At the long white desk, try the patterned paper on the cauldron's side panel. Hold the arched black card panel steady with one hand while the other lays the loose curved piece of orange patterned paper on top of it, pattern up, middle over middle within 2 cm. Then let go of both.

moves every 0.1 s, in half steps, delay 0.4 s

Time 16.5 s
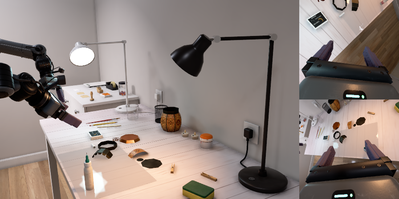C513 R429565496544562564560532427094e344504402 L376581614534584458458473413094e285501628

hold
B500495503
B499483510
B498468520
B497455527
B497447532
B498446534
B498449532
B498458526
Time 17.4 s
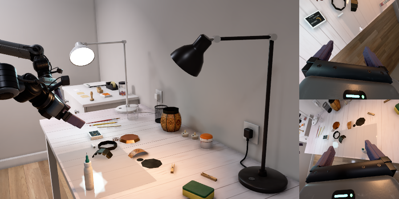C513 R433565493542562566563532430094e350504397 L376581609535584459462473412094e284501620

B498471518
B499487508
hold
hold
hold
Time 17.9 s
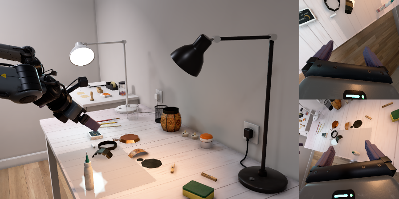C513 R446565483534562570571532437094e375504378 L376582592540584463472473408094e283501593

hold
hold
hold
R508490506498504499474 L516482494501496498464
R516478514496508498500 L535462490502492496500
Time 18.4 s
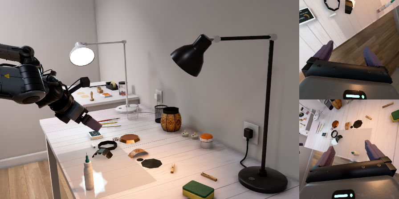C513 R447565483533562571571532438094e377504376 L375581591540584464473473408094e283501589

R521466521497512497500 L550446488504488495500
R526462525497514497500 L560436484505486494500
R527458528495514497500 L568432481503486493500
R532454530495516497500 L574430479503484493500
R532452530493518497500 L574432479505482494500
R530452530492518498500 L574434479505482494500e543510489
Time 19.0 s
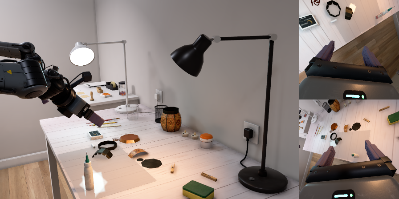C513 R450561486538563568568530433094e378505378 L382574590544584468477475406080e283501589

R532452530494518499500 L578436479506482492500
R534450531494518499500e528524555 L581438478506482492500
R533450533491518500500e531524563 L579442477505482494500
R533448533491518500500e536520570 L582444476507482494500
R536446532490518502500e535518576 L585448478508480493500
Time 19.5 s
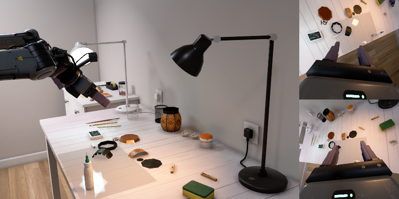C513 R459547495551566556556524421068e385511389 L404553584554582480493481402058e295504587

R535446534490520502500e534516588 L586452476508478493500
R536444536490520502500e535512596 L588454477508478493500
R534444536489520504500e538504599 L589458475508478493500
R537442535490520507500 L589462475508478493500
R537442535490522507500 L591468476510478493500
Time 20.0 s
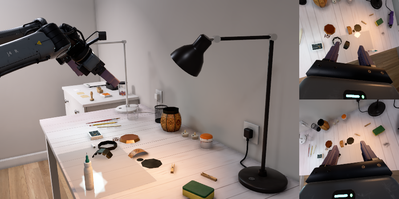C513 R467534503558570542543518411068e392516405 L425540578561579494508487401058e309504584

R536440536489522506500 L592476477510476493500
R536438536488520508500 L593480475510476493500
R533440537489520510500 L589486475510476493500
R532444535490520508500 L586492476510478493500
R529452529492516507500 L575498480509482495500
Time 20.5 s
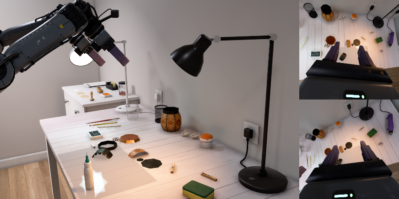C513 R478517514561576521521510403068e406514436 L452528571565574516530494405058e334498576

R522462523494514508500 L559500483506484496500
R511478514496508505500 L530502492503490497500
L510502498
hold
R500500500
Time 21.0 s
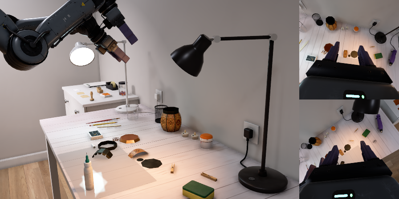C513 R487502523557582503504501400068e417501457 L475525565563569535549500413058e354485565

hold
R500504500 L499504502
R500510500e501510498 L500510500e498514499
R500518500e501518498 L500518500e498522499
R500524500e500526500 L498526499e500528500
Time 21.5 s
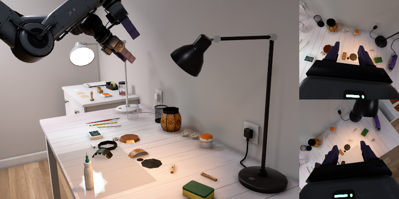C513 R488500524556583501501500400068e418500458 L478525564563568537551500414058e356484564

R500530500e500530500 L500528500e499530502
R500536500e500536500 L500536500e500536500
R500542500e498540499 L500542500e500540500
R500548500e499544497 L500548500e500542500
R500550500e499544497 L500550500e500544500
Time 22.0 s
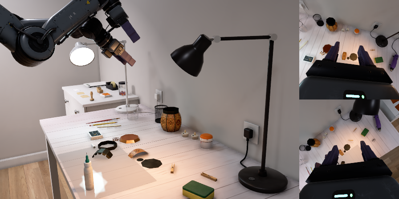C513 R488504524556583501502500400068e418503457 L477529564563568537551500414058e355488564

R500546500e499544497 L500546500e500542500
R500544500e498542499 L500544500e500542500
R500542500e498542499 L502542501e500542500
R500540500e500542500 L500542500e500542500
R500540500e500542500 L500540500e499542502
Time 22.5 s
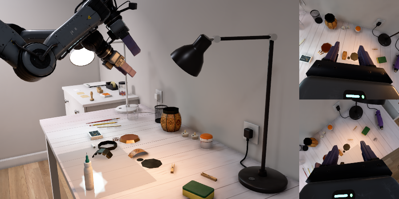C513 R488516524556583501501500400068e418514457 L477541564563568537551500414058e355499564

R500542500e500542500 L500540500e499542502
R500544500e500542500 L500542500e500542500
R500544500e500542500 L500544500e498542499
R500540500e500542500 L500542500e498542499
R500538500e499540502 L500538500e499542502
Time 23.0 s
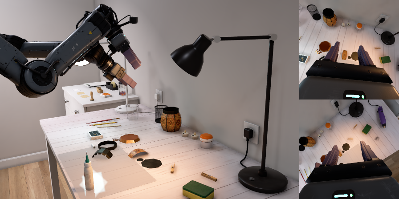C513 R488529524556583501501500400068e418529457 L478554564563568537551500414058e355513564

R500540500e500542500 L500540500e500542500
R500540500e500542500 L500542500e500542500
R500544500e500542500 L500544500e500542500
R500542500e500542500 L500540500e500542500
R500542500e500542500 L500542500e500542500
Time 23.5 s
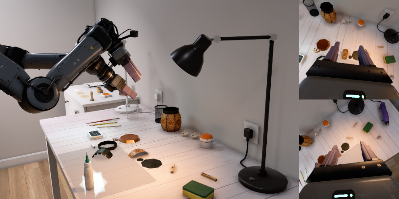C513 R488540524556583501501500400068e418540457 L478566564563568537551500414058e355525564

R500540500e500542500 L500542500e500542500
R500544500e500542500 L500544500e500542500
R500540500e500542500 L500540500e500542500
R500542500e500542500 L500540500e500542500
R500542500e500542500 L500542500e500542500
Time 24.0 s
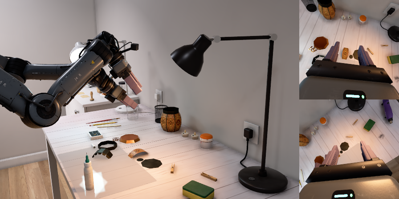C513 R488551524556583501501500400068e418550457 L478576564563568537551500414058e355534564

R500544500e500542500 L500544500e500542500
R500542500e500542500 L500542500e500542500
R500540500e500542500 L500540500e500542500
R500538500e500542500 L500540500e499542502
R500540500e500542500 L500542500e499542502
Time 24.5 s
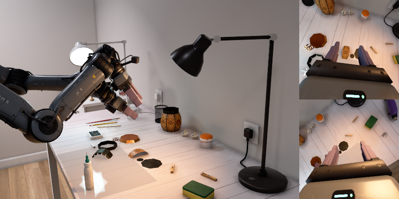C513 R488564524556583501501500400068e418564457 L478589564563568537551500414058e355548564

R500542500e499542502 L500542500e500542500
R500544500e500542500 L500542500e500542500
R500544500e500542500 L500542500e500542500
R500542500e500542500 L500542500e500542500
R500540500e500542500 L500542500e500542500
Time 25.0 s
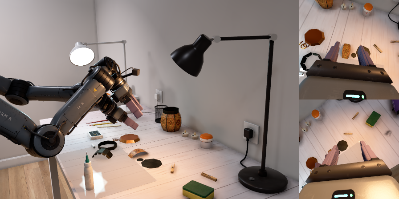C513 R488575524556583501502500400068e418575457 L478601564563568537551500414058e355560564

R500538500e499542502 L500538500e499542502
R500532500e500540504 L500532500e499542502
R500524500e500532504 L500524500e499534502
R500518500e499520502 L500518500e500522500
R500512500e500512500 L502512501e500512500
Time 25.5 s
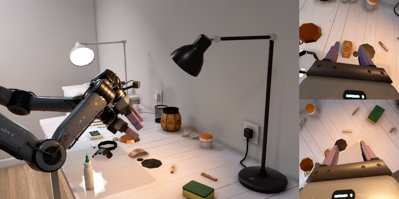C513 R488586524556583501502500400068e418585457 L478611564563568537551500414058e355569564

hold
hold
hold
L508520506500502500500
L517540510500504500497
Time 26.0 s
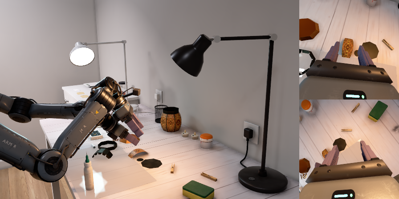C513 R488592524556583501502500400068e418592458 L478618564563568537551500414058e356577564

R500502500 L521548512
L522544510
L518534508
L512524508501500498497
L505514504
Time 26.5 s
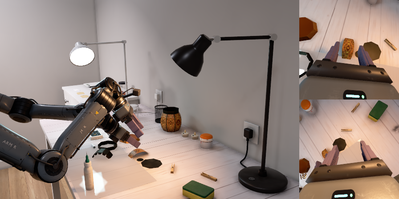C513 R488592524556583501501500400068e418592458 L479622565563568536550500413058e357576563

L501504503500500500497
L500500500
L500500500500500500497
hold
L500500500500500500497
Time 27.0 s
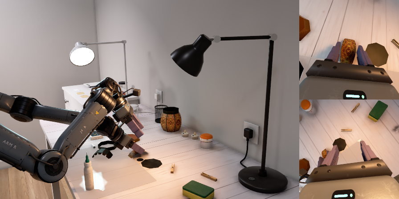C513 R488592524556583501501500400068e418592458 L484630568564568536550500413049e361574557

hold
R499502502 L500496500500500500497
R498508508500502504500 L496474500500502500500
R494516517499502511500 L487450499500504500500
R488526532501502518500 L468434503499510502500
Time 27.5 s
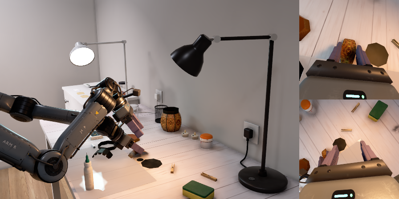C513 R488592524556583501501500400068e418592458 L484630568564568536550500413045e361574557

R482534540501504522500 L447428504499518502500
R473540545501506527500 L425436505500526500500
R467542547502506529500 L411450503500532500500e415548560
R463542547501506531500 L399466504500534500500e412550547
R461540546502506534500 L397478503500536500500e415542540
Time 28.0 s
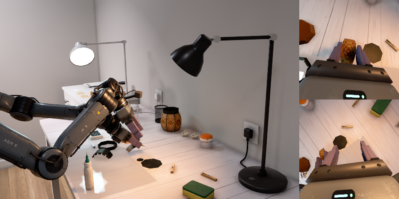C513 R486597529547588500500500400068e416590465 L479618567565568532544500410045e353577569

R457538551504506535500 L397488503499536502500e420534536
R452536551504506535500 L402496503499534502500e423522533
R449536549503508537500 L409506502499532502500e426514532
R447534548504508535500 L418510502499530502500e432508528
R445532547504506535500 L431514501499524502500
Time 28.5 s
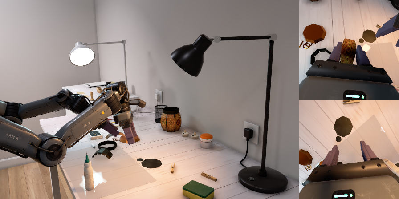C513 R478607540522597499494500400068e412586476 L456608568572568514519500402045e334587580

R446528545504506535500 L443516500499520502500
R448524542505506533500 L459518499499516502500
R450520536506506529500 L473516501500510500500
R461514528505506522500 L485514500500506500500
R471510520503504517500 L492512498
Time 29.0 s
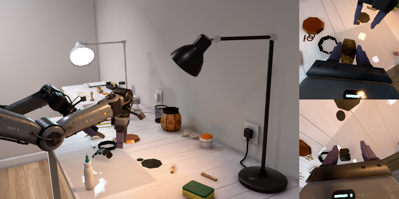C513 R461618555484599502487500401068e409574490 L430609568573568492489500401045e311591589

R486506511502502510500
R496502505
hold
L500502500
R500500500
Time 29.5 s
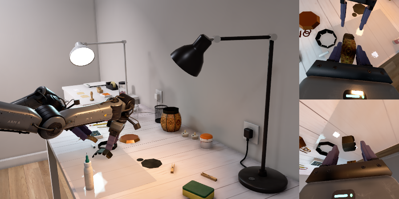C513 R450622563463593507482500402068e409567494 L425612568572569487482500402045e306592590

hold
R500502500 L503500499
R493518501499500502500 L507504499499500502500
R488534503499502502497 L514510498
R488540503 L524516496500500504500
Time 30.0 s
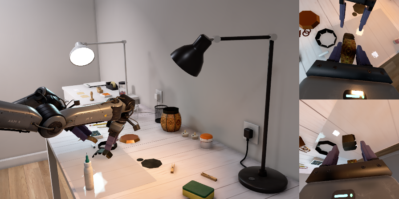C513 R450622563462592507482500402068e409568494 L425613568572569487482500402045e306592590

R488540503 L532520493502500505500
R492532503 L538520493502502505500
R495522502500500500497 L536520494500502504500
R497512501 L528516497500500504500
R498504499502500501497 L517512497
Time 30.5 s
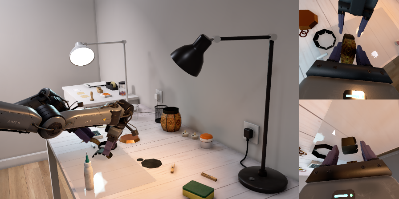C513 R447631564462592507481500402065e409568493 L430616567569571488482500402045e312591588

L508506497
R500500500500500500497
hold
R500500500500500500497
R500500500
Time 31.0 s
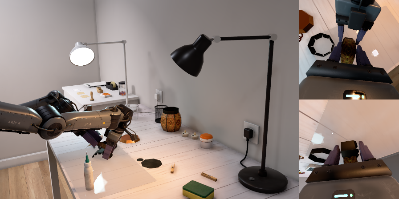C513 R447634564461592507481500402059e409569493 L437620566567573487482500402045e319591587

R500500500500500500497 L502502501501500503500
L509512500
L516522499502500505500
L514526498503500508500
L512522497501500507500
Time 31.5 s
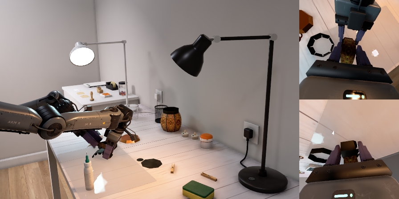C513 R446634564461592507482500402054e409569493 L437620566567573487482500402045e319591586

L507518499501500507500
R499500502500500500497 L504514500
hold
R500500500
L500500500
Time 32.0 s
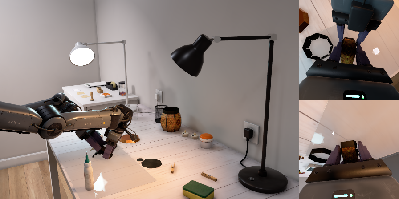C513 R447634564461592507482500402053e409569493 L440626566562578488481500402045e324589585

hold
hold
hold
L500500500499500502521
hold
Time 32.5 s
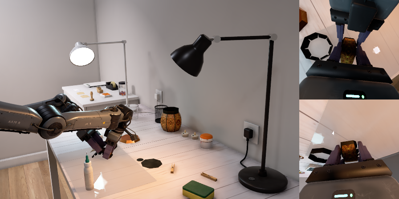C513 R446634564462592507482500402053e409568493 L440627566562578489482500402045e325589584

hold
hold
hold
hold
hold
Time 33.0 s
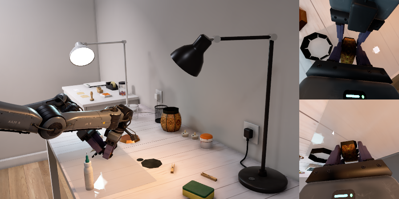C513 R447634564462592507482500402053e409568493 L441627566561578488482500402045e325589584

hold
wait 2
L496494500501500498500
L488480503500500496500
R498500499500500500523 L476466504499500493500e474508508
L464452506497500492500
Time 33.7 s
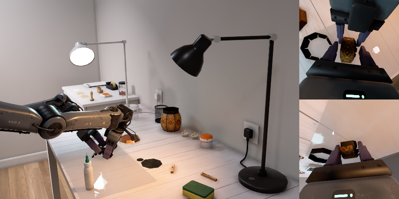C513 R446634564461592507482500402053e409568493 L440627566561578488482500402066e325589584

L459442508498500490500
L458436509499500488500
L459440508498500490500
L466450506497502492500
R503494499 L479466503498502495500
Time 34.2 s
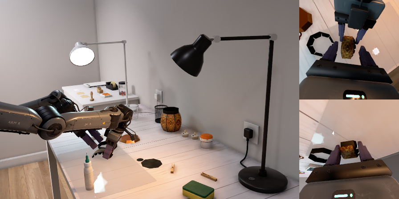C513 R446634564462592507481500402053e409569493 L435620567565575488482500402066e320590586

R505484498 L490486502499500497500
R510470498
R512458499
R514446498
R517438497
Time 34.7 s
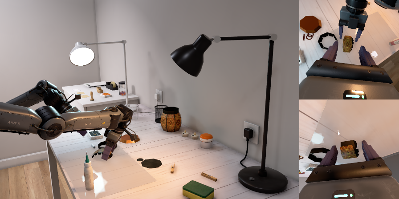C513 R447633564461592507481500402076e409569493 L425605569571569487481500402066e310588592

R517438497501500498500
R515446496
R508464497
R504484500
hold
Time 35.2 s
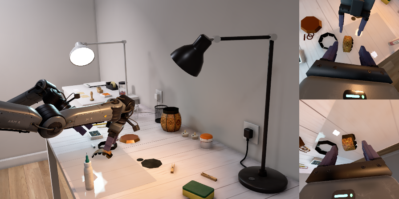C513 R451619563462592508481500402076e409567494 L425605569571569486481500402066e310589592

hold
hold
hold
hold
hold
